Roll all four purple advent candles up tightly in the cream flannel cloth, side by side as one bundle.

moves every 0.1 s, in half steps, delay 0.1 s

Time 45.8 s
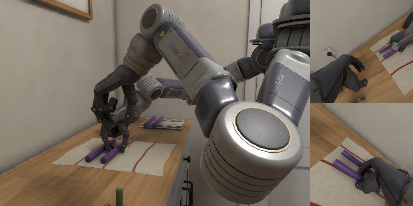C509 R468570452500600500403500524026t515525625i524566625m507566625r490542557l478542551e543529508 L479533392502599510597500476029t515475624i524432626m507431625r490460566l478461560e529525320

Rr500499505l501498506
R503496501r500499505
R503482501m500501500l501500504
R501466502r500500502l500500502e491480505
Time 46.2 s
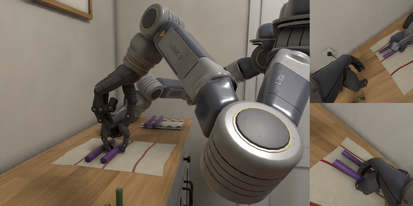C509 R468570452500600500403500524029t515524624i524568625m507568625r490540563l479539557e543529508 L479533392502599510597500476029t515475624i524432626m507431625r490460566l478461560e529525320

R506450510r500500502
R512444525r500500501
R522458552
R530480579e542500559
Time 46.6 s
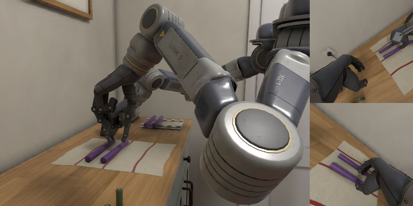C509 R469560454500600500403500524029t515525624i524568625m507569625r490540566l478539559e542525510 L479533392502599511597500476029t515475624i524432626m507431625r490460566l478461560e529525320

R535492592500498500500
R536494594
R535496592
R535496592e568506552
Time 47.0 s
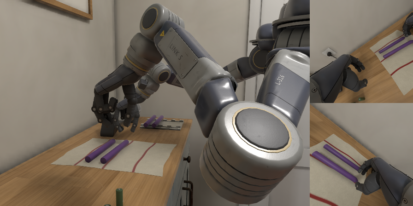C509 R476557473499600500403499524029t515525624i524568625m507569625r490540566l478539559e554526524 L479532392502599510597500476029t515475624i524432626m507431625r490460566l478461560e529525320

R537496591e570502548
R535496592499498498500e571504541
R534496591e571504534
R535494592e570504527
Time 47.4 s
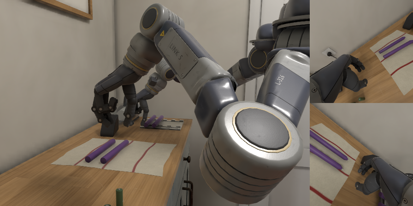C509 R483557493500600500403500523029t515525624i524568625m507569625r490540566l478539559e570528534 L479532392502599511597500476029t515475624i524432626m507431625r490460566l478461560e529525320

R536494590e568502524
R536496590e565502519
R535496592e563500515
R535496592e559498511
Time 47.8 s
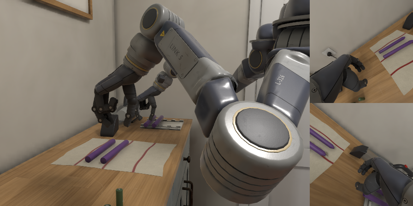C509 R491556513500600499403500522029t515525624i524568625m507569625r490540566l478539559e585529539 L479532392502599510597500476029t515475624i524432626m507431625r490460566l478461560e529525320

R533494589500498500500e552498508
R533494584e547496506
R531496577e539496504
R527496570e529496502
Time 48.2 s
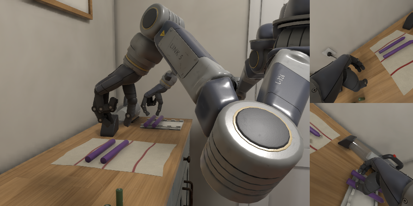C509 R498555533500600499402500521029t515525624i524568625m507569625r490540566l478539559e597528541 L479532393502599510597500476029t515475624i524432626m507431625r490460566l478461560e529525320

R522498556e522498502
R519502547e517498502
R514506533
R511510524
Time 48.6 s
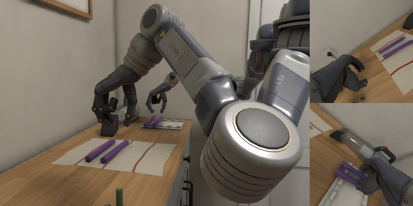C509 R503555546500600499402500522029t515525624i524568625m507569625r490540566l478539559e603528541 L479533393502599510597500476029t515475624i524432626m507431625r490460566l478461560e529525320

R506508510
hold
R502500499
hold
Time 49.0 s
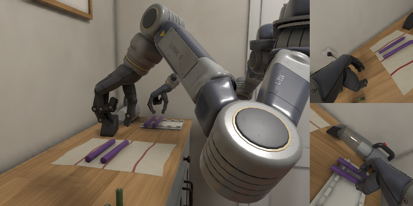C509 R504557549500600499402500522029t515525624i524568625m507569625r490540566l478539559e604528541 L479532393502599510597500476029t515475624i524432626m507431625r490460566l478461560e529525320

hold
hold
R501498497
hold
R503498496
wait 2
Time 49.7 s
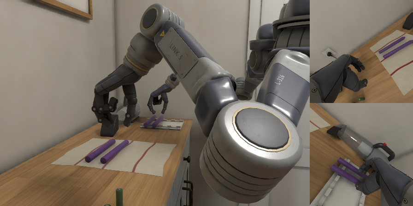C509 R504557549500600499402500522029t515525624i524568625m507569625r490540566l478539559e604529541 L479532393502599510597500476029t515475624i524432626m507431625r490460566l478461560e529525320

hold
R502514499
R503530498
R503536498
R504536500
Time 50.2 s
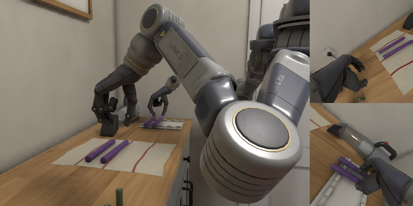C509 R505560549500600499402501522029t515525624i524568625m507569625r490540566l478539559e605531540 L479532393502599510597500476029t515475624i524432626m507431625r490460566l478461560e529525320

R503532498
R503522498
R503516498m500502501
hold
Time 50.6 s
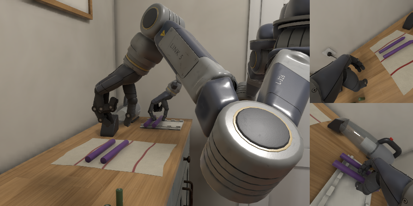C509 R505565549499600500402499522028t515525624i524568625m507567624r490540566l478539559e606534538 L479532392502599510597500476029t515475624i524432626m507431625r490460566l478461560e529525320

Rm500503502
Rm500504502
Rt500503500i500496500m500500502
Rt500504500m500498501
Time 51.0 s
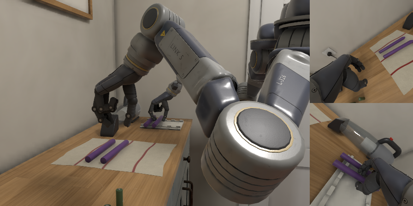C509 R505566549498600500402498522028t515525624i524568625m506566624r490540566l478539559e606535537 L480532392502599510597500476029t515475624i524432626m507431625r490460566l478461560e528525320

Ri500496500
Rt500503500i500495500m500502501
Rt500503500
Ri500495500
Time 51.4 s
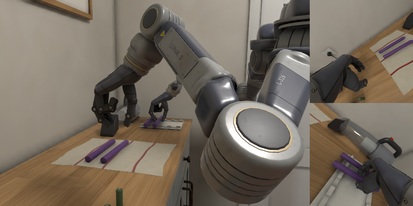C509 R505566549499600500402499522020t515528624i524564625m506562624r490540566l478539559e606535537 L479533392502599510597500476029t515475624i524432626m507431625r490460566l478461560e528525320

Rt500501500i499499500m500501501
Rt501506499i499496499m500498500r500500498l501500499
Rt501512497i498494498m500496499r500500497l501500497
Rt501513496i499493497
Rt501514496i499492497m500494498r500500497
Rr500500497l501501497
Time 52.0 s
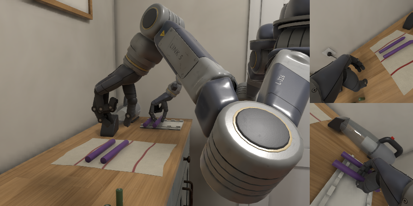C509 R505567549499600500402500522017t515530624i523562626m506562624r490540564l479539558e606535537 L479532392502599510597500476029t515475624i524432626m507431625r490460566l478461560e529525320

Ri499492498
Rr500500497
R503500498r500500497l500500498
R503484498
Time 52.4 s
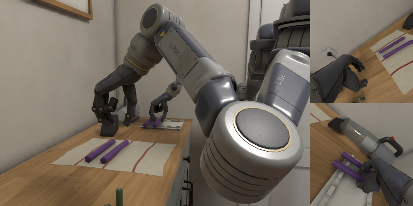C509 R505567549500600500402500522016t515530624i524561625m507561624r490540560l479540554e606535537 L479532392502599510597500476029t515475624i524432626m507431625r490460566l478461560e529525320

R501466497e496476514
R501444493m499494498r500501498l500501498
R498434480
R490452449
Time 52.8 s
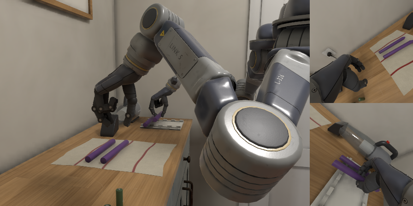C509 R505559548500600499402500522016t515530624i524561625m506562625r491540557l479540552e606531540 L479532393502599510597500476029t515475624i524432626m507431625r490460566l478461560e529525320

R480476419i499493498r499502499l500501499
R477494405e466500501
R478500402e461498499
R479500404500502500500e452502497
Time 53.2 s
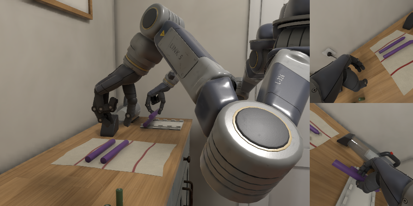C509 R500554531500600499402500522016t515530624i524561626m506562625r490542556l478541551e600529541 L479532392502599510597500476029t515475624i524432626m507431625r490460566l478461560e529525320

R478500402e446504493
R478502402e440502490
R478502402e436500488
R478502402e429498484
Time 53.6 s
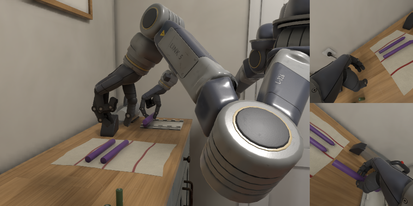C509 R496555512500600499403500523016t515530624i524561626m506562625r490542556l478542551e588529540 L479532392502599510597500476029t515475624i524432626m507431625r490460566l478461560e529525320

R479500404e426498477
R479500404500502500500e423496472
R479500404e422494466
R479500404e422494459
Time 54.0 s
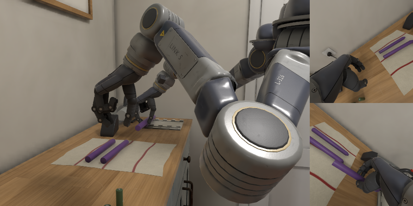C509 R490555488500600500403500523016t515530624i524561626m506562625r490542556l478542551e573529535 L479532392502599510597500476029t515475624i524432626m507431625r490460566l478461560e529525320

R479502404e424494453
R478504407e428494449
R478506411501502502500e433494446
R483512420e446498448
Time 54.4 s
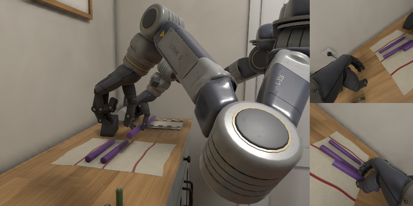C509 R484556468500600500403501524016t515530624i524561626m506562625r490542556l478542551e556527525 L479533392502599510597500476029t515475624i524432626m507431625r490460566l478461560e529525320

R487518432e459502452
R489520444e470504459
R491518455
R493514467
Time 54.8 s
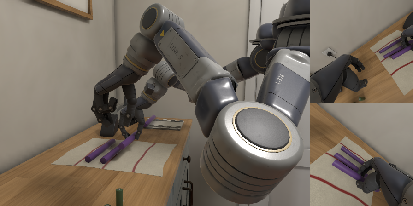C509 R481560453500600500403500524016t515530624i524561626m506562625r490542556l478542551e546527515 L479532392502599510597500476029t515475624i524432626m507431625r490460566l478461560e529525320

R496510477
R499506487
hold
hold
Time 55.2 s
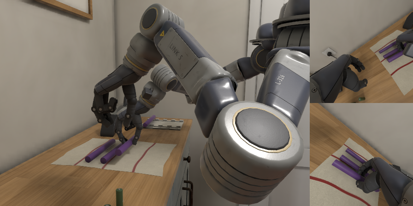C509 R480562449500600500403500524016t515530624i524561626m506562625r490542556l478542551e543528510 L479533392502599510597500476029t515475624i524432626m507431625r490460566l478461560e529525320

R504498503
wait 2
R504498503
hold
R502498503
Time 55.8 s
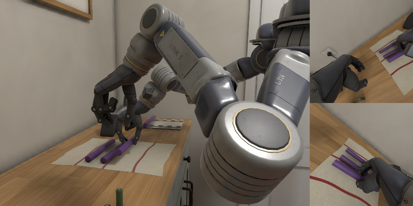C509 R480562449500600500403500524016t515530624i524561626m506562625r490542556l478542551e544528510 L479533392502599510597500476029t515475624i524432626m507431625r490460566l478461560e529525320

hold
hold
hold
R503516501
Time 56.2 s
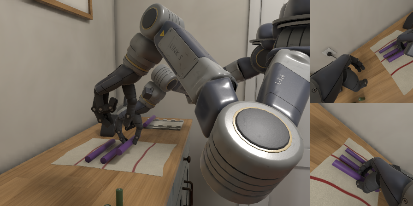C509 R480562449500600500403500524016t515530624i524561626m506562625r490542556l478542551e544528510 L479533392502599510597500476029t515475624i524432626m507431625r490460566l478461560e529525320

R504532500
R504534500
R503526501
R503516501e502502503
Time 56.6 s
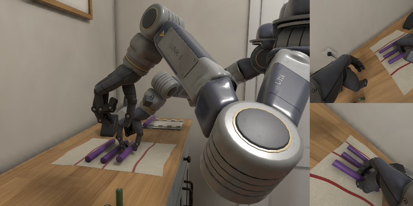C509 R480568449500600500403500524016t515530624i524561626m506562625r490542556l478542551e545531510 L479533392502599510597500476029t515475624i524432626m507431625r490460566l478461560e529525320

hold
hold
hold
Rt500507499i499496499m500497499
Rt500499500i500499500m500499500
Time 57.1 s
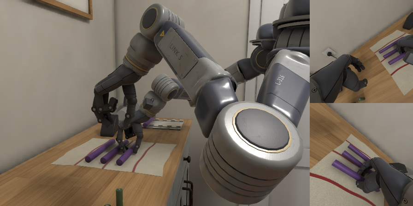C509 R480570449500600500403500524016t515530624i524561626m506562625r490542556l478542551e546531510 L479533392502599510597500476029t515475624i524432626m507431625r490460566l478461560e529525320

Rt500499500i500502500m500502500
Rt500498500i500503500m500503500
Rt500497500i500505500m500505500
Rt500496500m500504500
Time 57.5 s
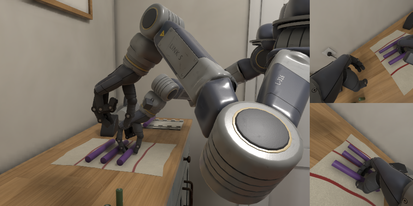C509 R480570449500600500403500524021t515528624i524563626m506564625r490542556l478542551e545531510 L479533392502599510597500476029t515475624i524432626m507431625r490460566l478461560e529525320

Rt500498500i500505500m500503500r500499502l500499501
Rm500502500
hold
Rr500500501l500500501
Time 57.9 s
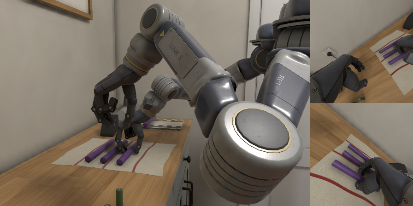C509 R480570449500600500403500524028t515525624i524568626m506567625r490541557l478541551e546531510 L479533392502599510597500476029t515475624i524432626m507431625r490460566l478461560e529525320

R503490501
R503472501
R504456507r500500502l501500502
R505444518r500500503l500500503
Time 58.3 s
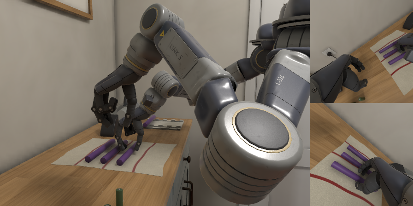C509 R480566449500600500403500524029t515525624i524569626m506568625r490541558l478541552e545530510 L479533392502599510597500476029t515475624i524432626m507431625r490460566l478461560e529525320

R508452544m500501501r500500504l500500503
R511472574r500500504l500500503e534490552
R515488592e553498562
R516494599500498500500r500500502e562504562
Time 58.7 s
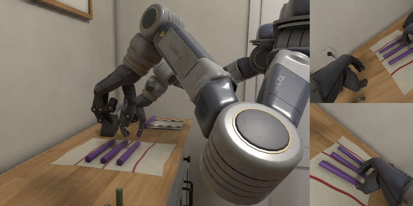C509 R482558461500600500403500524029t515525624i524569626m506569626r490541563l478541556e548527517 L479533392502599511597500476029t515475624i524432626m507431625r490460566l478461560e529525320

R518496598r500500502l500500502e565506555
R518496598e567504550
R517494596r500499501e567502543
R517496596r500499501l501499501e566502536
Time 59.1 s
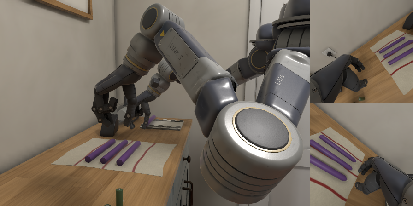C509 R485557482500600500403500523029t515525624i524569626m506569626r490541565l478540558e562528530 L479532392502599510597500476029t515475624i524432626m507431625r490460566l478461560e529525320

R515496597500498500500e564500533
R515496597e561500528
R515494597e558498523
R515494597e554496518
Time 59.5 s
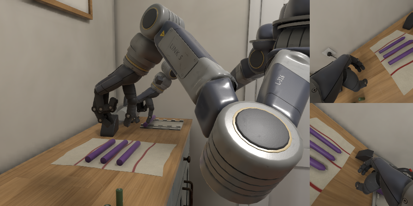C509 R488556503500600500403500522029t515525624i524569626m506569626r490540566l479540559e577528537 L479532392502599510597500476029t515475624i524432626m507431625r490460566l478461560e529525320

R517494596e549496514
R517496596e544496512
R517496596e538492511
R515494592500498500500
